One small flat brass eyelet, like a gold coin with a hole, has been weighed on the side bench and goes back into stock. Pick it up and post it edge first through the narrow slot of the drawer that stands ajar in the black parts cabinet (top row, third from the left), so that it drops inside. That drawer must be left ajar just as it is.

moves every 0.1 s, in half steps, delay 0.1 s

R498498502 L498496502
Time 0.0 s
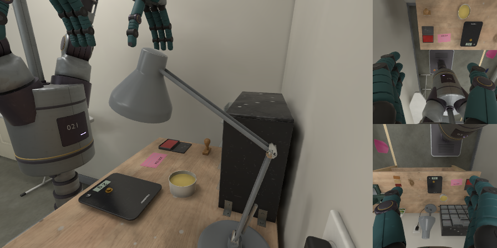C518 R400480399500600500538500593202t500381732i537616735m500616735r463616735e292367401 L463480465500600500463500407202t500620732i537383734m500383734r463383734e387367544

Li500497499r500497499
L498498502i500483493r500483493
R498496500 Li500472487r500472487
Li500462478r500462478
Li500473482r500473482
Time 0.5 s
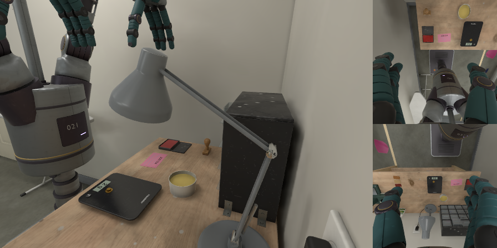C518 R400480399500600500538500593202t500381732i537616735m500616735r463616735e292366401 L463480465500600500463500407202t500620732i537356722m500383734r463356722e387367544

L496496500i500481486r500481486
Li500490492r500490492
hold
Lt500499500m500501500
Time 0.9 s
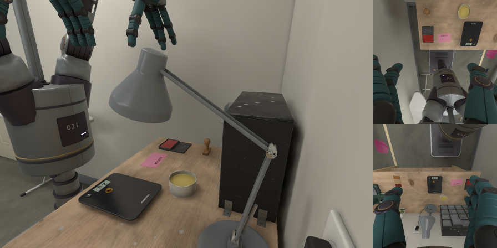C518 R400480399500600500538500592202t500381732i537616735m500616735r463616735e292366401 L463480465500600500463500407202t500620732i537337708m500383734r463337708e387367544

R493498492 L496508498500502500500t500494500m500506500
R486498477 L491524493500504500500t500488500m500512500
R479498459 L485544485500508500500t500489500m500512500
R474496444 L480554479500510498500t500490500m500511500
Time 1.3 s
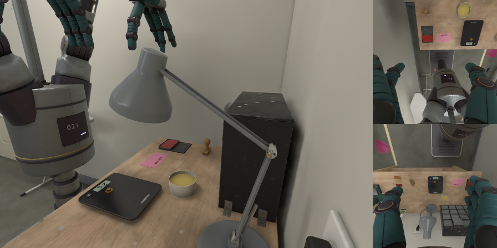C518 R398480395500600500538500593202t500381732i537616735m500616735r463616735e290367402 L462485464499600500460500408186t500609732i537338709m500395735r463338709e388367542

R469496434 L478564474500510498500t500493500m500511500
R466496428 L476570470498512500500t500494500m500511500
R466498426 L473576466498514500500t500494500m500511500
R466498426 L473576464498514498500t500493499m500511500
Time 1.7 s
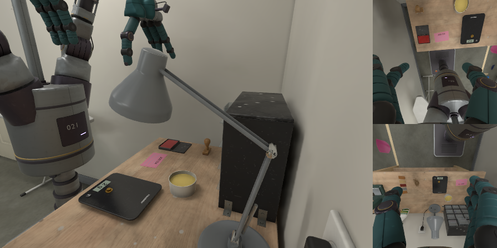C518 R392480380500600502538498593202t500381732i537616735m500616735r463616735e286367403 L457500457499600501452500412165t500601733i537339709m500408735r463339709e393368536

R467498430 L473574460498512498500t500492499m500511500
R471498440 L473570458498512498500t500492499m500511500
R478498453 L473570456498514498500t500492500m500512500
R483498467 L472570454498514498500t500491500m500512500
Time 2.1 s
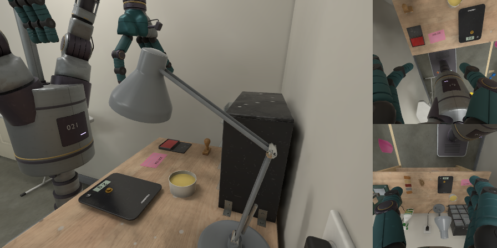C518 R387480367500600502538498593202t500381732i537616735m500616735r463616735e285367404 L452516448500600502444501417143t500592732i537339709m500421735r463339709e399370527

R489496483 L474568452496512500500t500491500m500512500
L474566450496512500500t500490500m500512500
R498496502 L474564450496514498500t500490500m500512500
L474564448496514498500t500490500m500512500
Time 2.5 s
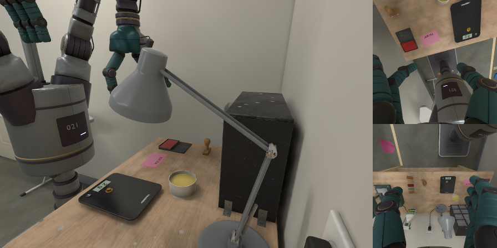C518 R386480364500600501538499593202t500381732i537616735m500616735r463616735e285367404 L447531438499600502436501423118t500582732i537339709m500436735r463339709e406374514

L474562446496514498500t500490500m500512500
L474562444496512498500t500490500m500512499
L476560442498512498500t500490500m500512492
L477558440498514498500t500489500m500512485
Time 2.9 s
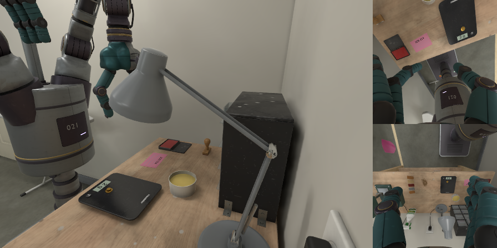C518 R386480364500600500538500593202t500381732i537616735m500616735r463616735e285367404 L442545426499600502429501429092t500571732i537339709m500451733r463339709e411380499

L477558438496514498500t500488500m500512479
R498496504 L477558438496514498500t500488500m500511484e525540434
L479556437496514498500t500488500m500510491
L481556437496512500500t500488495m500509497
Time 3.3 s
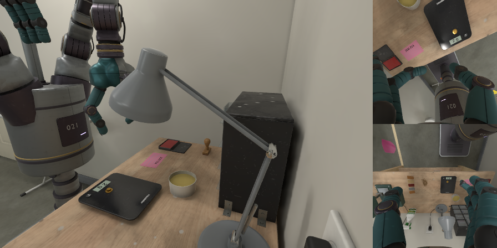C518 R386480364500600500538500593202t500381732i537616735m500616735r463616735e284367404 L438557413500600502422501437063t500558732i537339709m500466712r463339709e416388484

L483554433496512500500t500488488
L483554433496514498500t500489483
L485554433496512498500t500488480m500502500
L489554433496508498500t500489486
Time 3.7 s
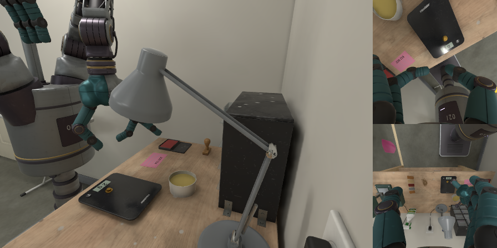C518 R386480364500600500538500593202t500381732i537616735m500616735r463616735e284367404 L435570398499600502417500444041t500541715i537339709m500473711r463339709e419398470

L493552434496504498500t500491492
L497550440t500494498
L502544450t500495501
L507536461t500507505m500502499e510542467
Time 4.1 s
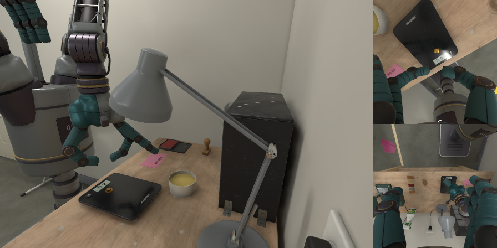C518 R386480364500600500538500593202t500381732i537616735m500616735r463616735e284367404 L434581385499600502416500446031t500532707i537339709m500473711r463339709e420410457

L508526471t500497501i500496497m500500499r500496497e510532479
L509518483m500499500
L507508491t500495498i500498498m500499500r500498498
hold
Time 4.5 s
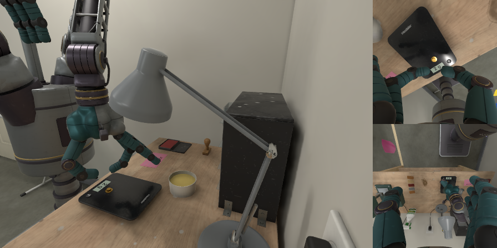C518 R386480364500600500538500593202t500381732i537616735m500616735r463616735e284367404 L436586381499600501416500446029t500530708i537336707m500473710r463336706e421415453

hold
L500496502
hold
hold
R498494506 L498494504
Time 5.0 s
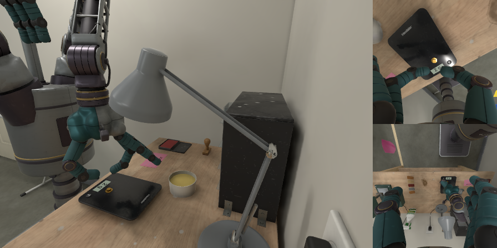C518 R386480364500600500538500593202t500381732i537616735m500616735r463616735e285367404 L436586380500600500416500446029t500530708i537336706m500473710r463336706e421415453

L498492504
hold
hold
hold
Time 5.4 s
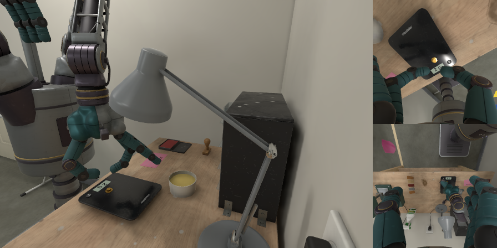C518 R386480365500600500538500593202t500381732i537616735m500616735r463616735e284367404 L436585381500600500416500446029t500530708i537336707m500473710r463336706e421414454

L502514502
R498496504 L504532504
L502546506
L502548504
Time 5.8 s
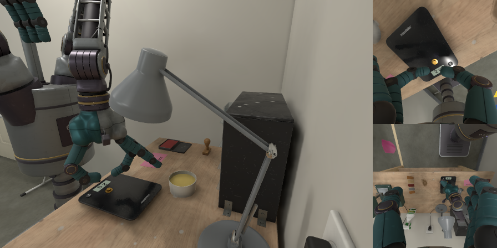C518 R386480364500600500538500593202t500381732i537616735m500616735r463616735e284367404 L437592381500600501416500446029t500530708i537336706m500473710r463336706e422418451

L500540502
L500532502
L498520502
L498512504
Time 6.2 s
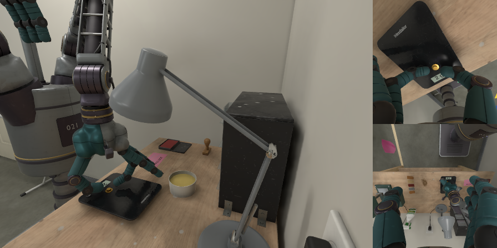C518 R386480365500600500538500593202t500381732i537616735m500616735r463616735e284367404 L437599381499600501416500446029t500530708i537336707m500473710r463336707e423423448

hold
L500498502
hold
hold
hold
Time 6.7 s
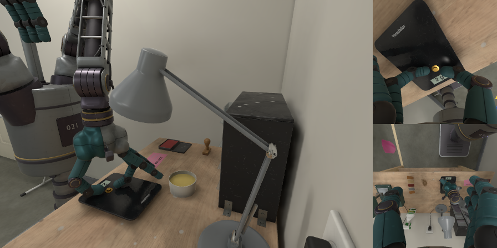C518 R386480365500600500538500593202t500381732i537616735m500616735r463616735e284367404 L437600381500600500416500446029t500530708i537336707m500473710r463336707e423424448

hold
L498496504
hold
L498496504
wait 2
L496494502
Lt500498500m500502500
Lt500496500m500505500
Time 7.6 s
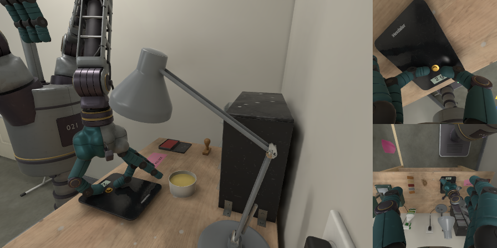C518 R386480365500600500538500593202t500381732i537616735m500616735r463616735e284367404 L437600381500600500416500446029t500530708i537336707m500473710r463336707e422423448

L498496502t500496500
Lt500496500m500505501
Lt500496499m500505500
Lt500496500m500505500
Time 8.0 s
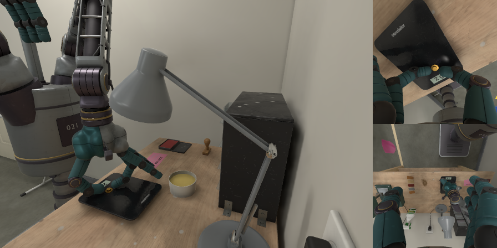C518 R386480365500600500538500593202t500381732i537616735m500616735r463616735e284367404 L437600381500600500416500446018t500526708i537336707m500479711r463336707e422423448

Lt500496500m500505500
Lt500496500m500505500
Lt500496500m500505500
Lt500495500m500505500
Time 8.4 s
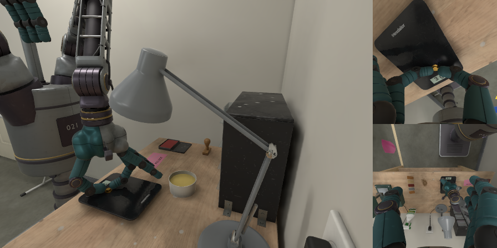C518 R386480365500600500538500593202t500381732i537616735m500616735r463616735e284367404 L437600381500600500416500446009t500522708i537336707m500485711r463336707e422423448

Lt500500499m500501499
Lt500499498i500503503m500504497r500503503
Lt500499498i500508506m500504497r500508506
Lt500497499i500508507m500504499r500508507
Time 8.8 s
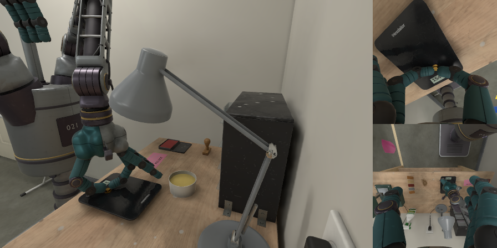C518 R386480365500600500538500593202t500381732i537616735m500616735r463616735e284367404 L437600381500600500416500446006t500521707i537339709m500487710r463339709e422423448

Li500507506m500504499r500507506
Li500509507r500509507
Li500506504r500506504
hold
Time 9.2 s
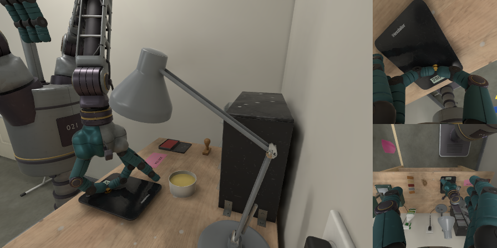C518 R386480365500600500538500593202t500381732i537616735m500616735r463616735e284367404 L437600381500600500416500446005t500520708i537349718m500487710r463350718e422423448

L500496502t500498499i500504502r500504502
L498492502i500505504r500505503
L498486502
L498480504t500497499i500505504m500506498r500504503
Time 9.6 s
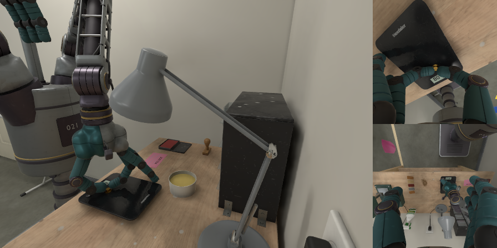C518 R386480364500600500538500593202t500381732i537616735m500616735r463616735e284367404 L437599381500600500416500446005t500520708i537352720m500487710r463354720e422422448

L497470516t500496498i500505503m500506497r500505504
L498460528498502498500i500504502m500507496r500507505e504468530
L505444542490504495500t500495498i500505503m500508496r500509505e498442548
L516432553483506491500t500494497i500508504m500509495r500507504e487420561
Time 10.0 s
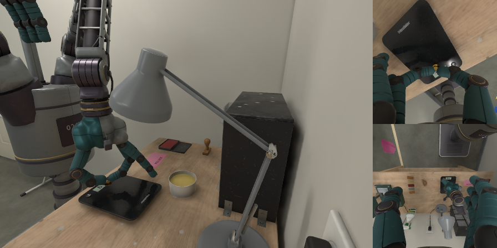C518 R386480364500600500538500593202t500381732i537616735m500616735r463616735e284367404 L437591385502600497415500447005t500520708i537358723m500487711r463361725e421414454

L531420560477506488500i500510505r500507504e476408574
L543416559475506486500i500509505r500508504e472412576
L552418556475502484500i500509505e468422575
L560420552475498484500i500508504r500506502e465432563
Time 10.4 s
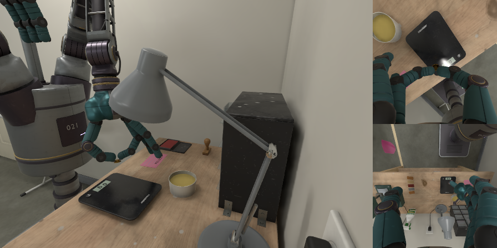C518 R385480365500600501538500592202t500381732i537616735m500616735r463616735e284367404 L446575396512597478413500451005t500520708i537369729m500487711r463370730e414394470

L564424549475494486500r500505502
L570426545475490484500
L573430543477488484500
L575430536477484482500
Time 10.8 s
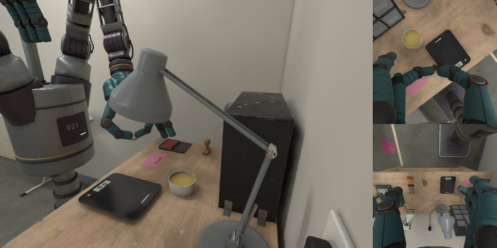C518 R386480365499600500538500592202t500381732i537616735m500616735r463616735e285367404 L460559405524588460415499447005t500520708i537375732m500487711r463375732e404383479

L579432534476480480500
L580436530476476478500
L584440526478474478500
L582444522478472478500
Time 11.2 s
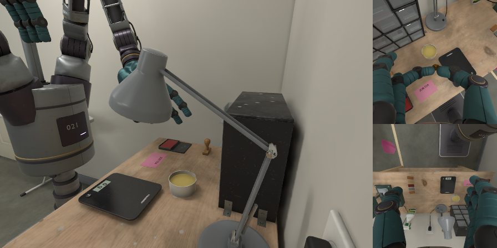C518 R385480365500600500538500593202t500381732i537616735m500616735r463616735e285367404 L477546411541576450423499436005t500520708i537375732m500487711r463375732e396379477

L580450518480470477500
L577454514482468477500e454526419
L575458508484468477500e451536405
L573460505486468475500
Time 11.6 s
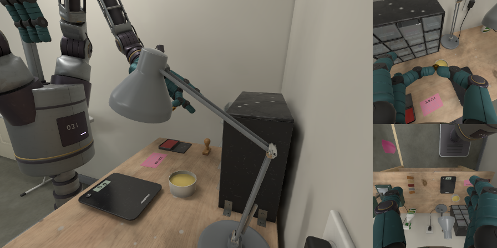C518 R386480365500600500538500593202t500381732i537616735m500616735r463616735e285367404 L494535414560563450437498422005t500520708i537375732m500487711r463375732e389382467

L572464501488466475500
L572470497488464475500
L570476493490464475500e436582376
L565480489492464477500e430594373
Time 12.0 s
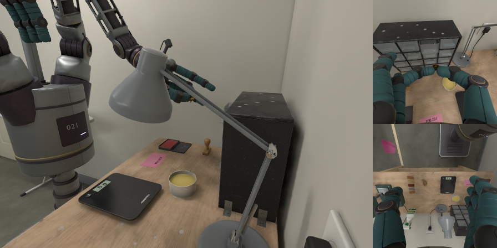C518 R386480365500600500538500593202t500381732i537616735m500616735r463616735e284367404 L509528414578548461456499410005t500520708i537375732m500487711r463375732e381392450

L555484486494468478500e433596385
L545488485495474482500e445588404
L535496487497484488500
L529496490
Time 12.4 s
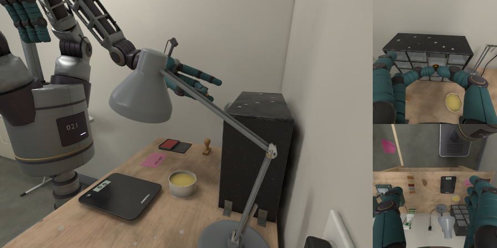C518 R385480364500600500538500593202t500381732i537616735m500616735r463616735e284367404 L520525411588539473471500404005t500520708i537375732m500487711r463375732e372405434

L518498497
L506500500
hold
hold
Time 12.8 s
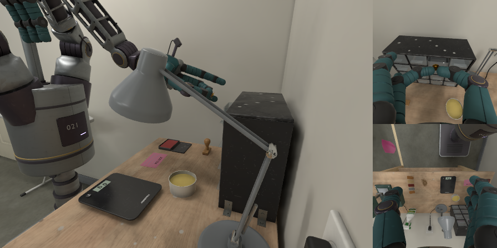C518 R386480365500600500538500592202t500381732i537616735m500616735r463616735e284367404 L522525410589538474472500404005t500520708i537375732m500487711r463375732e372407433

hold
hold
hold
L500500506
hold
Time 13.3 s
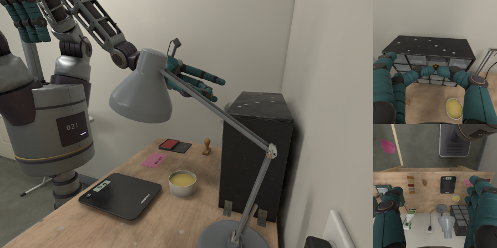C518 R386480365500600500538500592202t500381732i537616735m500616735r463616735e284367404 L522526410589537474472500404005t500520708i537375732m500487711r463375732e372407432

hold
L498496502
hold
L506494500
L521492492
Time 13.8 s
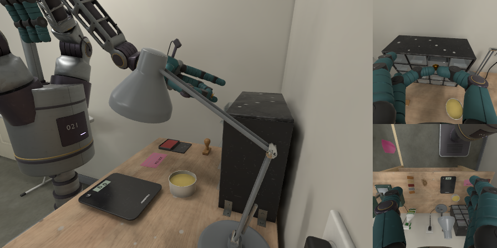C518 R385480365500600500538500593202t500381732i537616735m500616735r463616735e284367404 L523526410589537474472500404005t500520708i537375732m500487711r463375732e373407432

L535492487
L543494485e526518494
L543496485
L539500485
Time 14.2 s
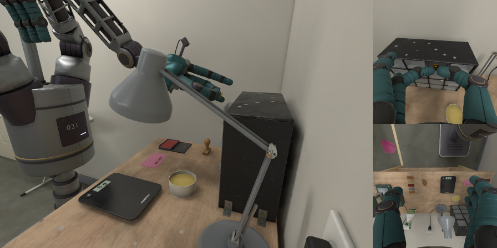C518 R386480365500600500538500593202t500381732i537616735m500616735r463616735e284367404 L532526407589538475472500404005t500520708i537375732m500487711r463375732e378410432

L529504488
L520512495
L510512499
L504510502
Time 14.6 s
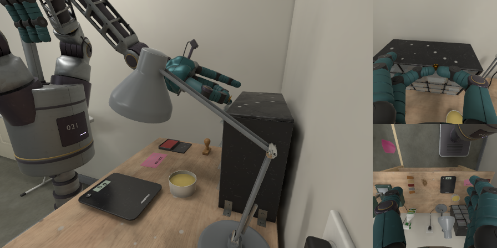C518 R386480365500600500538500593202t500381732i537616735m500616735r463616735e284367404 L537528404589538474472500404005t500520708i537375732m500487711r463375732e382413431

hold
hold
L498498502
L498498502
hold
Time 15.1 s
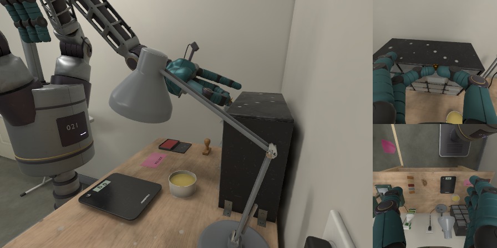C518 R386480365500600500538500593202t500381732i537616735m500616735r463616735e284367404 L537529404589538474472500404005t500520708i537375732m500487711r463375732e383414430

hold
hold
L496494502
hold
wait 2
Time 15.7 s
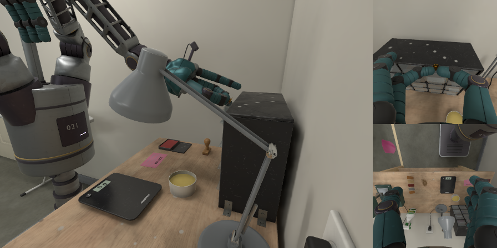C518 R386480365500600500538500593202t500381732i537616735m500616735r463616735e284367404 L536529404589538474472500404005t500520708i537375732m500487711r463375732e382414430

L500498504
L500500506
L500500504
Lt500495497i500501500m500507496
Lt500498499m500502499
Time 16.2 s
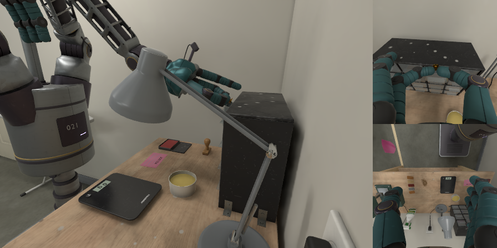C518 R386480365500600500538500593202t500381732i537616735m500616735r463616735e284367404 L537529404589538474472500404005t500520708i537375732m500487711r463375732e383414430

Lt500501500i500499500m500499500
Lt500502500i500499500
Lt500503500m500498500
Lt500505500i500489495m500493500r500489495
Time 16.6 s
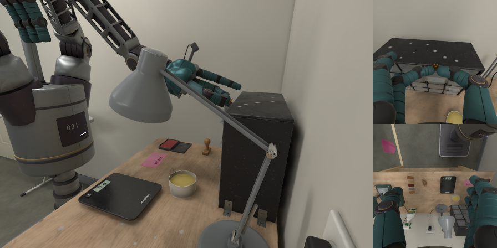C518 R386480365500600500538500593202t500381732i537616735m500616735r463616735e284367404 L537529404589538474472500404006t500521708i537374732m500487711r463375732e383414430

Lt500507500i500478488m500490500r500478488
Lt500504500i500474484r500478487
Li500475483r500479486
Li500482487r500482487
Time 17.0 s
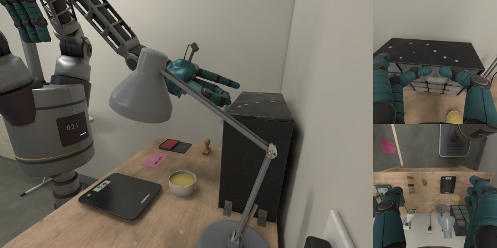C518 R386480365500600500538500593202t500381732i537616735m500616735r463616735e284367404 L537529404589538474472500404021t500527708i537352719m500477711r463355721e383414430

Li500489491r500486490
Lr500490492
Li500497497
hold
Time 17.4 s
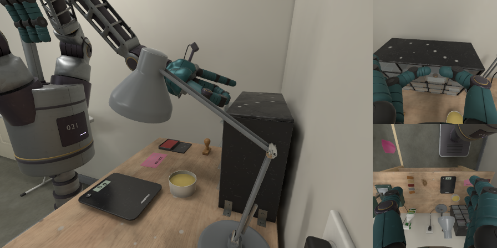C518 R386480365500600500538500593202t500381732i537616735m500616735r463616735e284367404 L537529404589538474472500404022t500527708i537338708m500477711r463337708e383414430

hold
hold
L496496504t500502500m500497500
L487488509t500508500m500492500
L473480514t500513501m500486501e476490500
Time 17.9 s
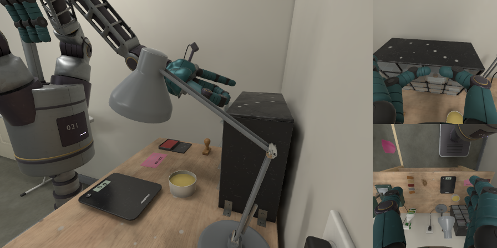C518 R386480364500600500538500593202t500381732i537616735m500616735r463616735e284367404 L536529405589538474472500404027t500529708i537336707m500474711r463336707e382413431

L452478522t500511502m500488502
L434484529
L415492539e444480500
L405504543t500502500e435488493
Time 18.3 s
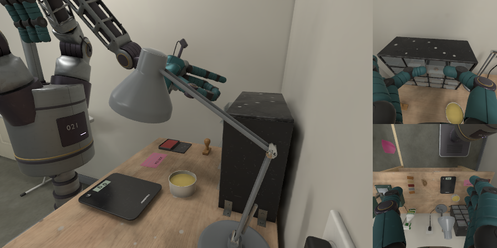C518 R385480365500600500538500593202t500381732i537616735m500616735r463616735e284367404 L523526410589538474472500404049t500539710i537336707m500462713r463336707e373407432

L405508543t500501500
L417510538
L434510531
L450510524e463508489
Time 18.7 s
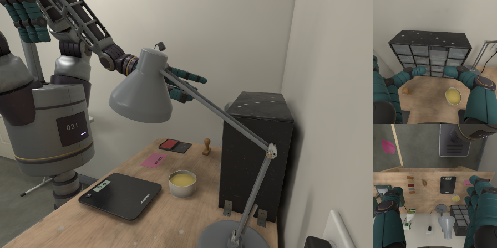C518 R385480365500600500538500592202t500381732i537616735m500616735r463616735e285367404 L505528417589537474472500404050t500540710i537336707m500462713r463336707e363405432

L471506514e473510490
Le487508493
hold
hold
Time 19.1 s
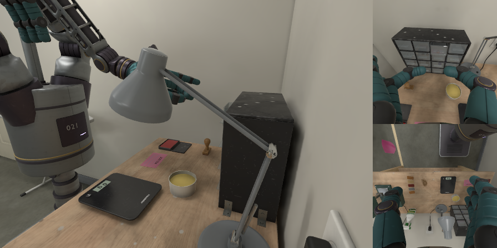C518 R386480364500600500538500593202t500381732i537616735m500616735r463616735e284368404 L502529418589537474472500404050t500540710i537336707m500462713r463336707e360406431

hold
hold
hold
hold
hold
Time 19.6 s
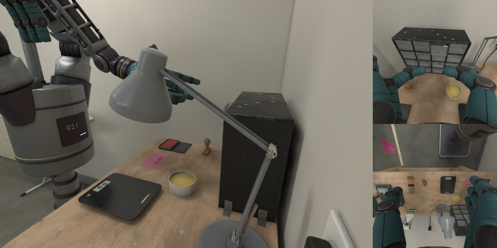C518 R385480365500600500538500593202t500381732i537616735m500616735r463616735e284368404 L502529418589538474472500404050t500540710i537336707m500462713r463336707e359406431

hold
hold
hold
hold
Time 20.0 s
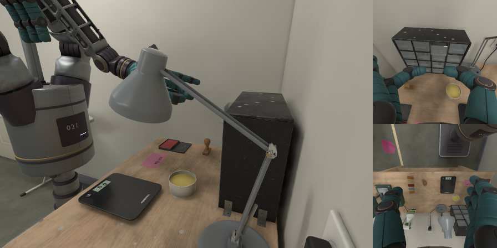C518 R386480365500600500538500593202t500381732i537616735m500616735r463616735e284368404 L502529418589538474472500404050t500540710i537336707m500462713r463336707e359406431

hold
hold
hold
hold
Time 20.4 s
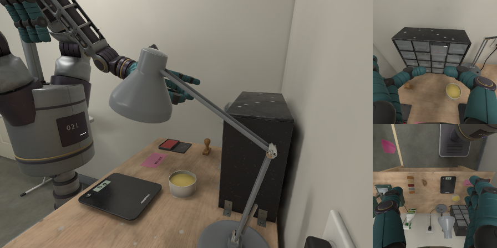C518 R386480365500600500538500593202t500381732i537616735m500616735r463616735e284368404 L502529418589538474472500404050t500540710i537336707m500462713r463336707e359406431

done
